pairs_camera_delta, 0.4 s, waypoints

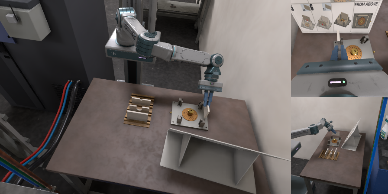R 316 39 895, -15 99 5, -99 -15 6, 8. Base. Camera 1624, 5 -65 -76

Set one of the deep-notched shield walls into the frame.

position x=-1 y=+4 z=+4 rotation rx=+0.1 ry=+0.0 rz=+0.1 grip=-8 | base forward=+0 left=+0 turn_left=+0.0
